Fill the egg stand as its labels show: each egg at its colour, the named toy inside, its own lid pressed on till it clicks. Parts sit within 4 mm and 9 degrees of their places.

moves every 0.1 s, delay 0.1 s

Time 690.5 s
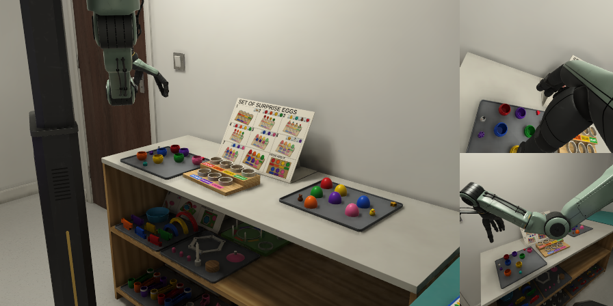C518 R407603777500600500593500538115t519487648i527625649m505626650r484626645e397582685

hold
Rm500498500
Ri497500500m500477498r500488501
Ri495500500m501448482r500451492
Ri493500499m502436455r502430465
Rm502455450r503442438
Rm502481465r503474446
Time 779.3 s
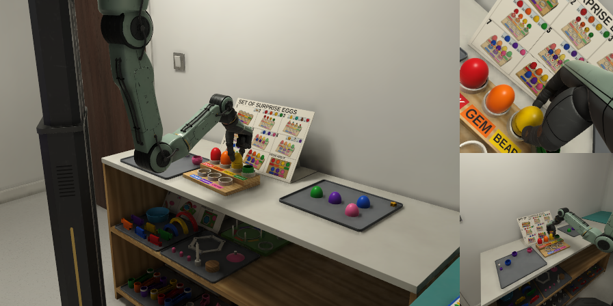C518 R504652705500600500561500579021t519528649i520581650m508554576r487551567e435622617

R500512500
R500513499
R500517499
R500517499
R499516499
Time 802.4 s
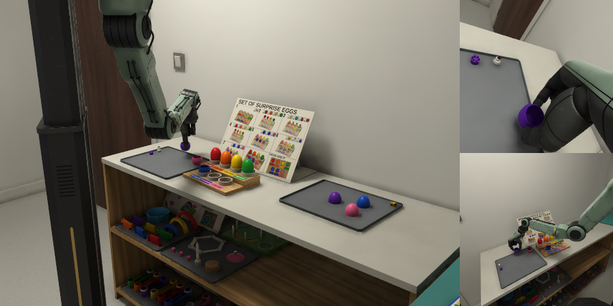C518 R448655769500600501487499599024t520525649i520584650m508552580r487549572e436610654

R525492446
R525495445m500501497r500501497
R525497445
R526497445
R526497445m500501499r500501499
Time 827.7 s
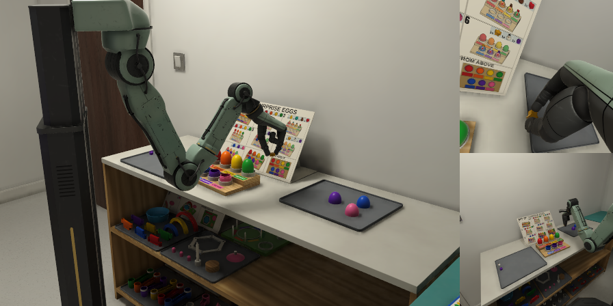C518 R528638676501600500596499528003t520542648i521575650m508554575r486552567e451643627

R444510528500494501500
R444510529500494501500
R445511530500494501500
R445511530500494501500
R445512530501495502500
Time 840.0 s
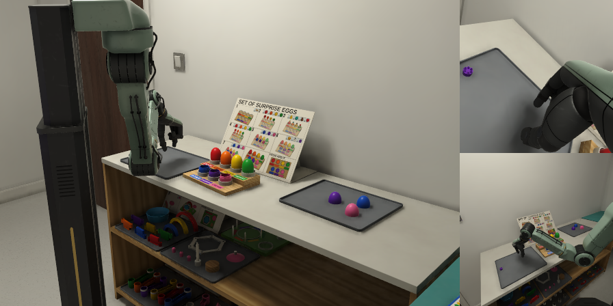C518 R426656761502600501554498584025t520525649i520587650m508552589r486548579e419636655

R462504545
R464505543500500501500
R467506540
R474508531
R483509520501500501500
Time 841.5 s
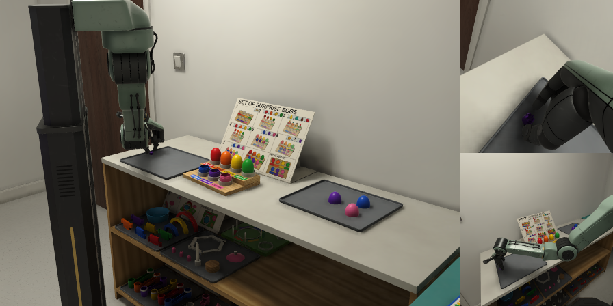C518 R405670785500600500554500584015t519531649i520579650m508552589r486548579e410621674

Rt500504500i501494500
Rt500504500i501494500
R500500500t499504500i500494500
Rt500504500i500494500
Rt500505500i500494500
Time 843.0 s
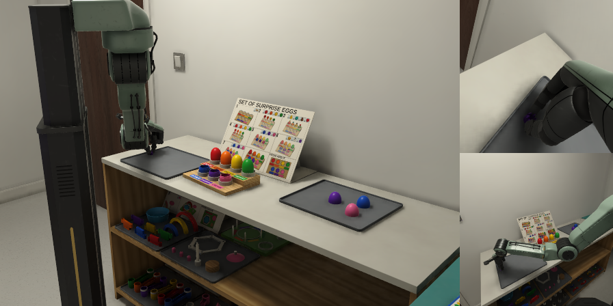C518 R405670785500600500554500584003t519538648i522569650m508552580r486549571e410621674

hold
R502495497t503511497m500501497r500501498
R506485492
R514480484m500502499r500502499
R524482473
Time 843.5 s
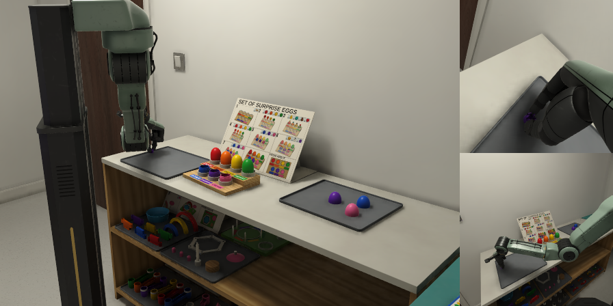C518 R408665782500600500554499584004t519538648i522569650m508553576r486551568e411624671

R530486464
R536489458
R540492454
R542494452
R543494451
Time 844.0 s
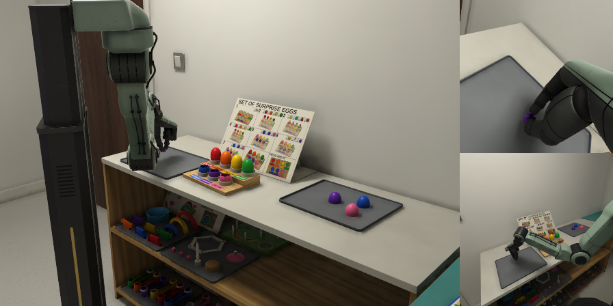C518 R428659758500600501554499584004t519538648i522569650m508554576r486552568e421637652

R544494450
R544494450
R544493450
R544493450
R543494450
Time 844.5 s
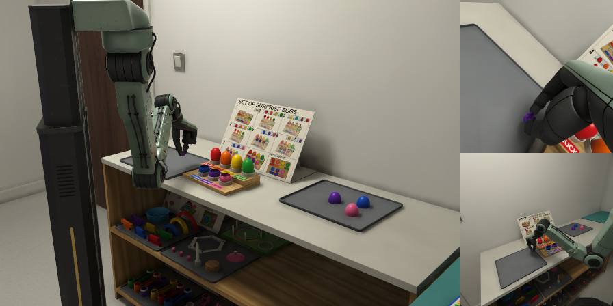C518 R452655731500600501554499584004t519538648i522569650m508554576r486552568e428645632

R543494450
R544494451
R543494451
R541495453
R539495455
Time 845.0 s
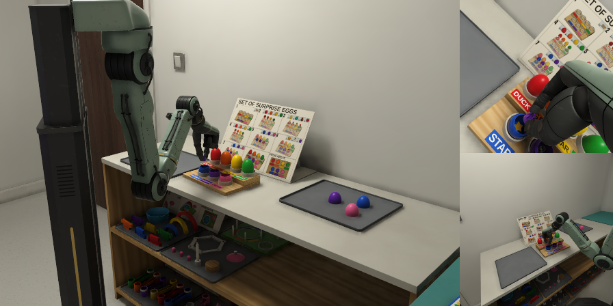C518 R475651704500600501554499584004t519538648i522569650m508554576r486552568e430648617

R538500457
R537507459
R530514467
R518520479
R508518490
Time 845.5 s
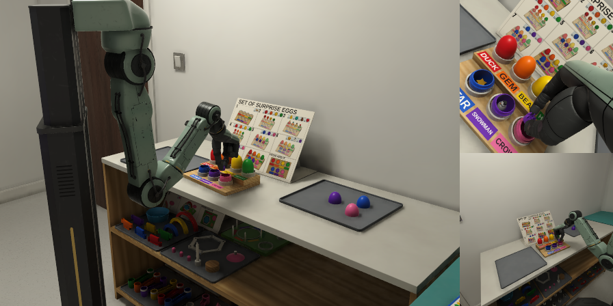C518 R492656685500600501554500584004t519538648i522569650m508554576r486552568e428649609

R502509497
R500502500
hold
hold
Rt502506499i501494498
R500501500t500501500i500499500
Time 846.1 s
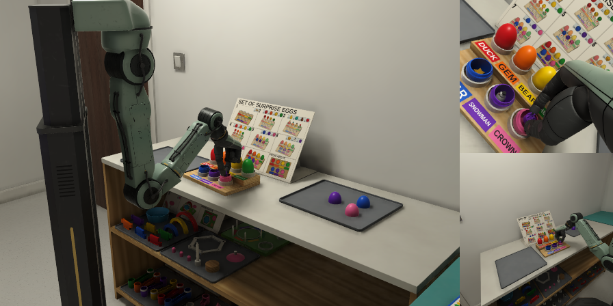C518 R493659684500600500554500584004t519538648i522569650m508554576r486552568e427649608

Rt500499500i500501500
hold
Rt500499500i500501500
R500500500i500501500
R500498500t500495500i499505500m500500501r500500501
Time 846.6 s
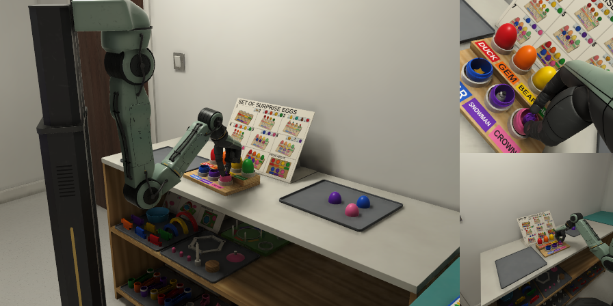C518 R493659684500600500554500584007t519536649i522571651m508554576r486552568e427649608

R500495500t500492500i498513499m500501504r500498505
R500489500t500490500i498514499m500499508r500499506
R502484499t500490500i498512500m500499505r500499506
R509480494t500489500i499510500m500499507r500499506
R519481486t500489500i499510500m500498505r500498505
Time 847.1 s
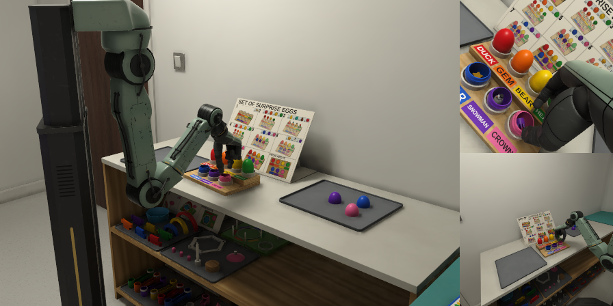C518 R493653683500600500554500584027t519524649i520587650m508553583r486550575e431648611

R533490476i500508500m499499505r500499504
R544500469t500497500
R550504469499501500500m500501502r500500501
R554505473499502500500t500501500
R556505477
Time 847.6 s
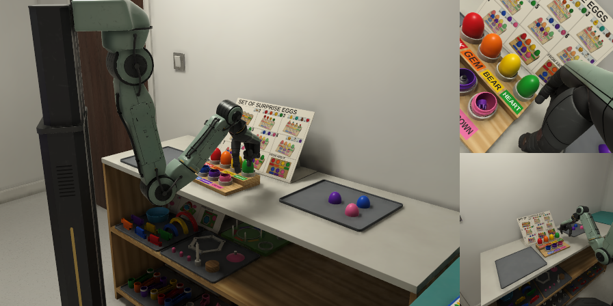C518 R515650669500600500555500584040t519515649i519596650m508552589r487549580e444647613

R556505479500502499500
R556505480
R557505481
R558505482500502499500
R558505483
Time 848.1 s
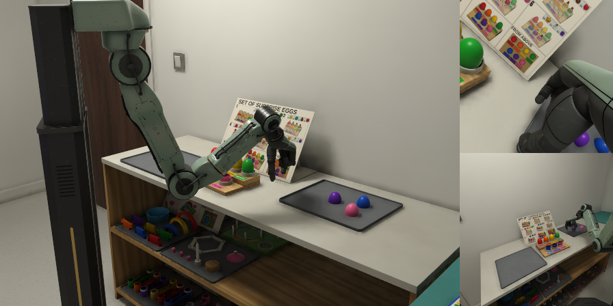C518 R547653657499600500557500582039t519516649i519596650m508553590r487549580e465640613

R557505483499502499500
R557505483
R555504484500502499500
R553504485
R549504486500501498500
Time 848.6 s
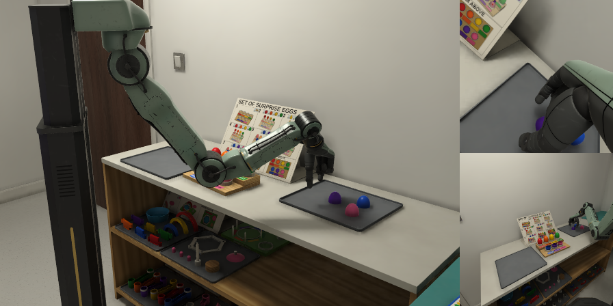C518 R578656647498600500559501581039t519516649i519596650m508553590r487549580e487627611

R545504488500501498500
R542504489
R536504491499501498500
R532504492
R530505493500501499500
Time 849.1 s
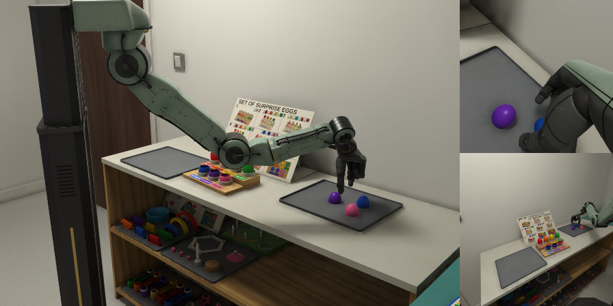C518 R601659640499600500560501580039t519516649i519596650m508553590r487549580e504610609

R527506494500501499500
R522509496
R514508498
R506504500
hold
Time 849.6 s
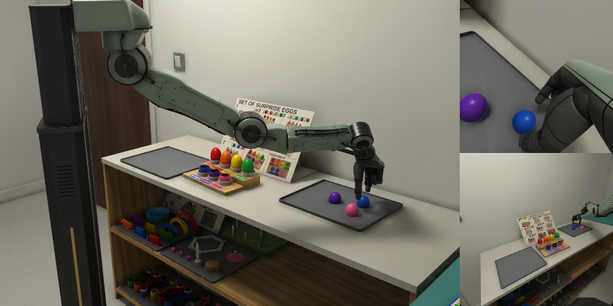C518 R613662636499600500561500579039t519516649i519596650m508553590r487549580e513597607

hold
hold
hold
R500510501t500502500i500498500
R501519501t500505500i500495500
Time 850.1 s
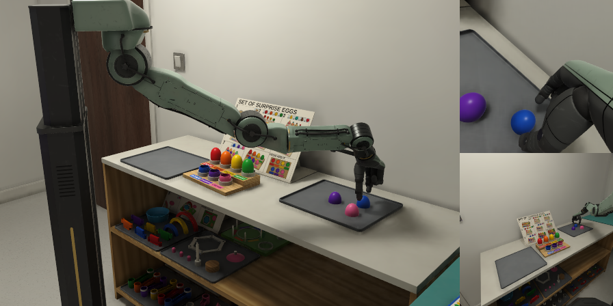C518 R613663637500600500561500579039t519516649i519596650m508553590r487549580e513597608

R501517501i500495500
R500510501t500505500i500494500
R500504500t500504500i500494500
R500501500t500504500i500494500
Rt500504500i500494500
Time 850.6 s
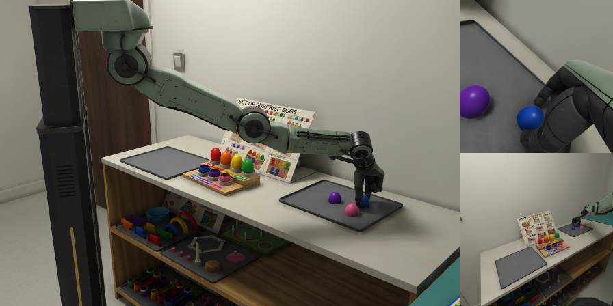C518 R613669637500600500561500579028t519523649i520587650m508553590r487549580e515594608

Rt500505500i500494500
Rt501505500i501494500
Rt500501500i500498500
Rt501507498i501492498m500500498r500500499
Rt501514497i502486496m500499496r500500496
R500499500t502519496i503482495
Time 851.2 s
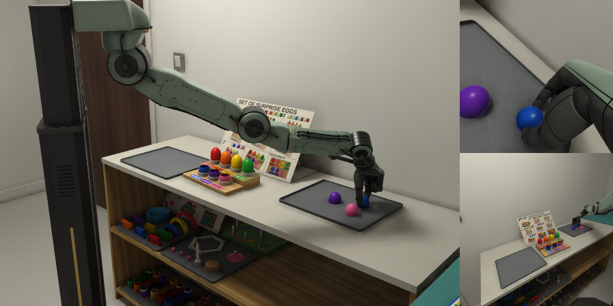C518 R613669637500600500561500579021t519527649i520581650m508553589r487549579e515594608

R498489501m500500496r500500496
R495480502t501519496i502483496m500500496r500500497
R490480504m500500496r500500497
R485484505m500500496r500501497
R482486506
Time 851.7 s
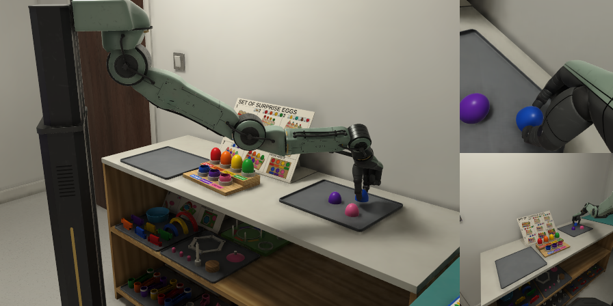C518 R610662638500600500561500579019t519528649i520580650m508552582r487549573e508604608

R482486507t503518496i503483495m500500496r500501497
R478488508
R471491509m500501497r500501497
R466494511
R463496513
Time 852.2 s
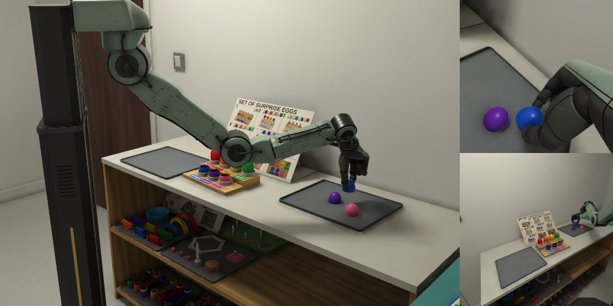C518 R597655643501600500561500579019t520528649i521580650m508553577r486550569e497618610

R457497515m500501499r500501499
R452498516
R447498518
R444498519
R442498520
